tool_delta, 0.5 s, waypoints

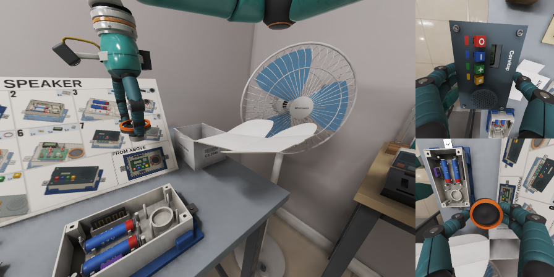R -147 78 272, 0 100 -1, -59 0 81, 49, tips 0 -34 146, 12 32 147, -12 32 146. L -350 120 -129, 0 100 -1, -59 0 80, 97, tips 0 58 145, 12 -56 147, -12 -56 147. Base. Head -46 22. Camera 254, 0 37 93, 100 0 0

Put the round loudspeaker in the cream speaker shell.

R501394558500499501485t500518496i500488498m500487497 L500500499500500500485t500453494i500534497m500533497 B500500500
